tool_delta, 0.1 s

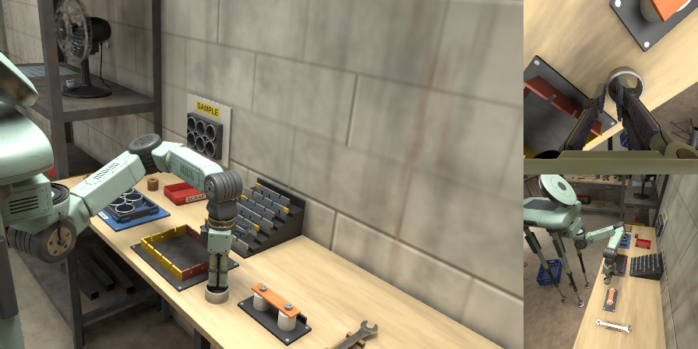R -59 657 935, -1 100 0, -1 0 -100, 15. Camera 697, 3 37 93, 100 -7 0

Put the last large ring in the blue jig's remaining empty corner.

R499499489500500500485
